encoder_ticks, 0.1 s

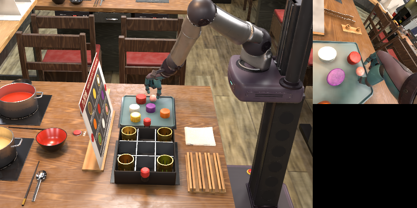R joints -33 59 -41 122 -11 -14 72, 474 -92 49, 0 0 -100, 71 -71 0, 28, tips 15 17 125, 15 77 126, 6 43 74, -10 40 66, -21 39 59. Torso joints 699. Base. Camera 473 1589 1060, -1 -84 -54, -100 -1 3
1672,2720,1582,3434,1920,1885,2862,28,15,17,125,15,77,126,6,43,74,-10,40,66,-21,39,59,699,0,0,2048

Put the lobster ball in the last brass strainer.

1675,2764,1593,3420,1941,1863,2869,29,15,17,125,15,77,126,6,43,73,-10,40,65,-21,40,59,699,0,0,2048
